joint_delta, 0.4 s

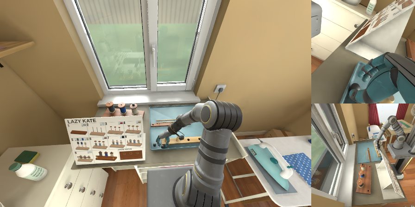R joints 23 30 19 125 38 52 -111, 321 86 43, -34 4 -94, 13 99 0, 27, tips 13 20 104, 18 59 105, 4 60 105. Torso joints 588. Base. Camera 21 154 717, 72 -5 -69, -6 -100 0

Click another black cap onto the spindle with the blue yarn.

R500543498493502468477501t500500500i500500500m500501500
